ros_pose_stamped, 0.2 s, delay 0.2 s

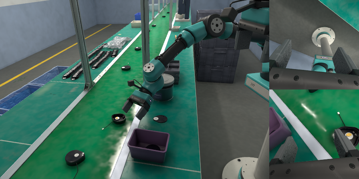R 887 36 77, 67 52 -53, 59 -81 -6, 84. L 588 331 429, 0 0 -100, 0 -100 0, 94. Camera 942 773 591, -9 -88 -47, -99 13 -5
right_pose: {position: {x: 0.8870, y: 0.0359, z: 0.0771}, orientation: {x: -0.838, y: -0.257, z: -0.450, w: 0.173}}
right_gripper: {position: 0.0841}
left_pose: {position: {x: 0.5882, y: 0.3309, z: 0.4287}, orientation: {x: 1.000, y: 0.000, z: 0.000, w: 0.001}}
left_gripper: {position: 0.0940}

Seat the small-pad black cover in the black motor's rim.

right_pose: {position: {x: 0.8202, y: 0.0441, z: 0.0758}, orientation: {x: -0.874, y: -0.201, z: -0.424, w: 0.124}}
left_pose: {position: {x: 0.5881, y: 0.3311, z: 0.4287}, orientation: {x: 1.000, y: 0.000, z: 0.000, w: 0.001}}
